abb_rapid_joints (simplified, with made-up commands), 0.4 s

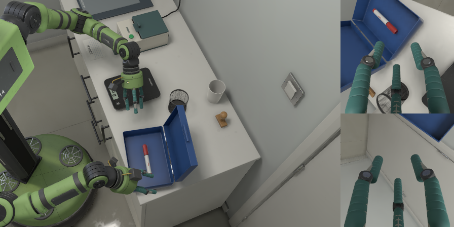R joints 61 30 -61 87 -129 59 -133, 658 -77 238, 60 35 -72, -16 93 33, 52. L joints 10 46 -11 109 -107 71 -66, 474 218 154, 35 -55 -76, -94 -15 -32, 49. Torso joints 873. Camera 784 -448 1480, -11 46 -88, 92 37 8
T_ROB_R: MoveAbsJ [61.1,30.2,-60.7,86.7,-129.5,59.0,-132.6], v10, fine, tool0;
T_ROB_R: g_MoveTo 51.6;
T_ROB_L: MoveAbsJ [9.6,46.5,-11.3,109.2,-107.0,70.9,-66.1], v10, fine, tool0;
T_ROB_L: g_MoveTo 49.2;
Set_torso [873.3];

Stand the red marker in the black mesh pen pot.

T_ROB_L: MoveAbsJ [23.8,31.0,-24.5,91.0,-118.3,67.4,-68.4], v300, fine, tool0;
T_ROB_L: g_MoveTo 48.8;
